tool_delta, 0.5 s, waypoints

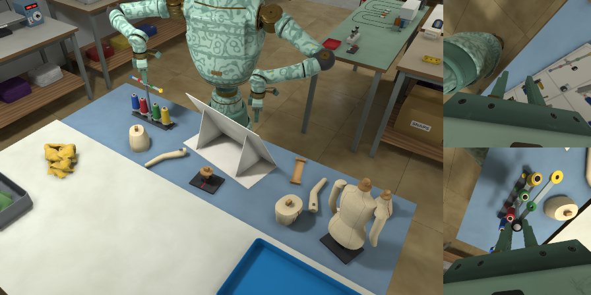R -382 884 1522, 0 100 0, 20 0 -98, 22. L 165 1002 1367, 0 100 0, -9 0 -100, 37. Base. Camera 1135, 0 66 75, 100 0 0

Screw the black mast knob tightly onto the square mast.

R499500499500499542478 L500500500500499500500 B500500500
